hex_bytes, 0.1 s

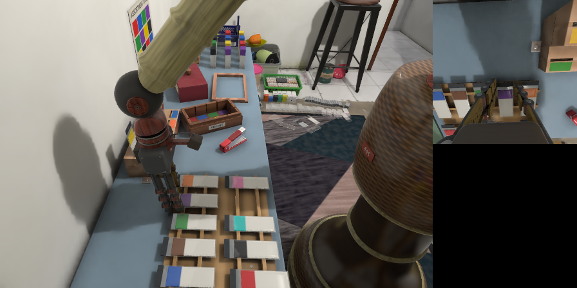R -97 522 414, 13 99 -1, 3 0 100, 41. Camera 553, 0 65 76, 100 0 0

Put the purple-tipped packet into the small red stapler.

7FC8057CD800800800B3F
